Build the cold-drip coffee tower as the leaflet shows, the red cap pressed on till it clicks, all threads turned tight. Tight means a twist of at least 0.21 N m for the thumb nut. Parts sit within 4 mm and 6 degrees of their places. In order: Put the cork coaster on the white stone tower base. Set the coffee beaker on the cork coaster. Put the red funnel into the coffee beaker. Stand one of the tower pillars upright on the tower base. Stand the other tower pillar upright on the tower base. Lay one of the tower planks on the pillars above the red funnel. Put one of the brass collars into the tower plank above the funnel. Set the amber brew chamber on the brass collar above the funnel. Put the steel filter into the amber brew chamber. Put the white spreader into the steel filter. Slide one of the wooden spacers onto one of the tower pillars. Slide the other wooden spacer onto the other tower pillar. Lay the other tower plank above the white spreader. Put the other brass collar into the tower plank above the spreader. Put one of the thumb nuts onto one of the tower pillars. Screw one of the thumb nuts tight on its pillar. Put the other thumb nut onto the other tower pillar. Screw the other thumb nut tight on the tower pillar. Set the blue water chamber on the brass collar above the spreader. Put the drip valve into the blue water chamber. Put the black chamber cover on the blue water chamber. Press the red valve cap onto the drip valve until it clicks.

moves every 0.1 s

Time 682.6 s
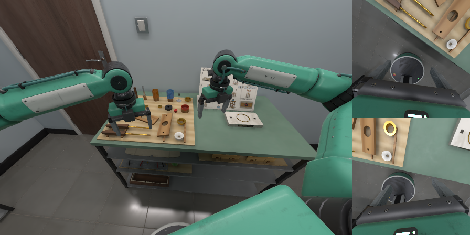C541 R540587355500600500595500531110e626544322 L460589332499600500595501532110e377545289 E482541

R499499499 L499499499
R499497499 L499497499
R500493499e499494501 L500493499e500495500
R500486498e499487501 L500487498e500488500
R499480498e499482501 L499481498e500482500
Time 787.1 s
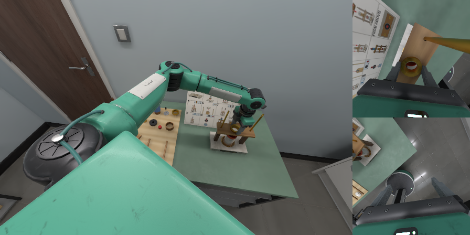C549 R628583266500600500578500438110e648540176 L584640349500600500511500401057e493566362 E538549

hold
hold
L498499500500500500514
hold
hold
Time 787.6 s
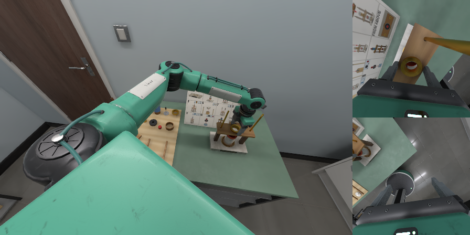C549 R628583266500600500578500438110e648540176 L584640349500600500511500401071e493566362 E538549

hold
L499498499
L498491499
L498481500
L496472501
L493465502500500499503
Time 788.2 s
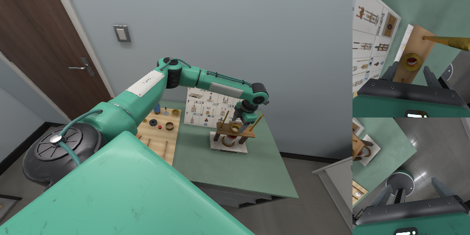C549 R628583266499600500578500438110e648540176 L583632349500600500512500401071e491563363 E538549

L487459505e488479506
Re500499502 L481456508500500500500e484476507
L477453510e479476507
L475454511e479477506
L476458511e479480505
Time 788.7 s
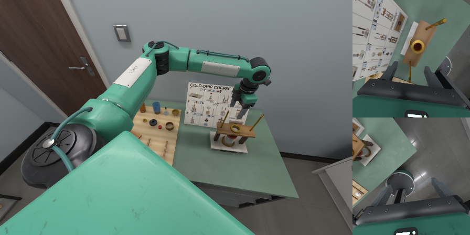C549 R628582266500600500578500438110e648540176 L573608354500600500511500401074e481550367 E538549

L476464510
L473477512
L467490514
L459498519
L454503521
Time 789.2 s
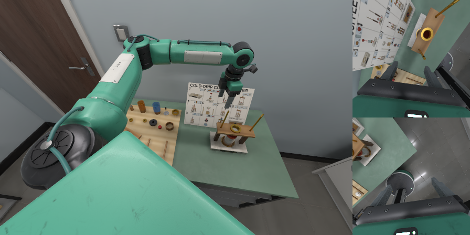C549 R628582266499600500578500438110e648540176 L556600363500600500512500401074e464546370 E538549

L452510522e455505503
L453515521e457507501
L454517521e459510499
L453518521e459510497
Re501504503 L453518521e459509494
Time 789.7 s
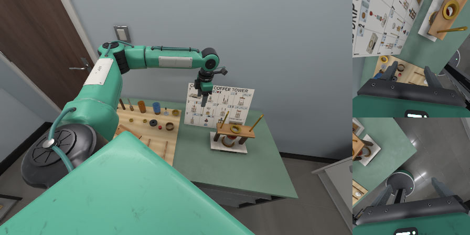C549 R628584266499600500578500438110e648540175 L531610375500600500511500401074e439552370 E538549

L454517521e461509493
L454518520e462510491
L454517521e462505489
L455518521
L455516521
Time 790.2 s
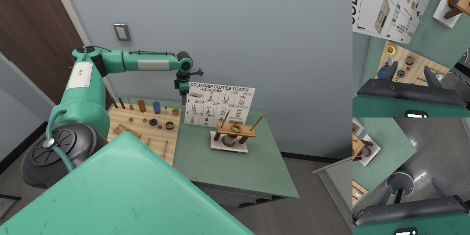C549 R628581266500600500578500438110e649540176 L507617386500600500511500401074e418553364 E538549

L455517520
L454517521
L454517521
L455517521e474502485
L455517521e477500486
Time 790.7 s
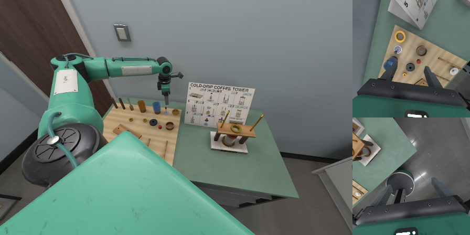C549 R628582266500600500578500438110e649541176 L483628398500600500511500401074e401558356 E538549

L455517521501500500500e480501487
L455518520e483503488
L455517521
L455516521
L455517520
